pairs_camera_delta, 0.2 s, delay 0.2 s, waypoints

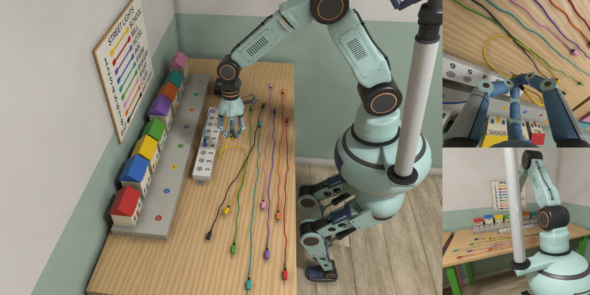R 38 -47 1338, 4 83 55, -12 55 -82, 1, tips 0 -3 142, 11 3 145, -10 3 145. Base. Camera 1790, -2 -72 -69

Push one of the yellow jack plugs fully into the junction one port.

position x=-74 y=+32 z=-45 rotation rx=-14.9 ry=-0.6 rz=+1.1 grip=+25 thumb thumb_x=+0 thumb_y=+12 thumb_z=-8 index index_x=-35 index_y=-12 index_z=-29 middle middle_x=+36 middle_y=-12 middle_z=-30 | base forward=+0 left=+0 turn_left=+0.0
